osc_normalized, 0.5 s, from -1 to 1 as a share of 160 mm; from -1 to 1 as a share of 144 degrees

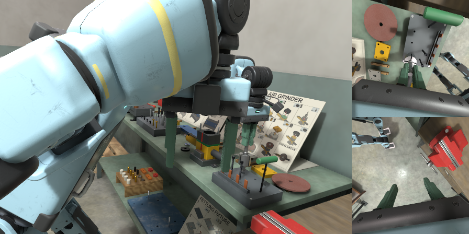R 344 -382 258, -1 -1 -100, 100 0 -1, 68. L 538 80 141, 0 0 -100, -87 -49 0, 11. Base. Camera 314 -738 407, -2 97 -24, 100 3 7

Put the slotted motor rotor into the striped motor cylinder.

[0.000, 0.000, 0.000, 0.000, 0.000, 0.000, -0.24, -0.160, 0.221, 0.629, 0.000, 0.000, 0.000, 1.00, 0.000, 0.000, 0.000]
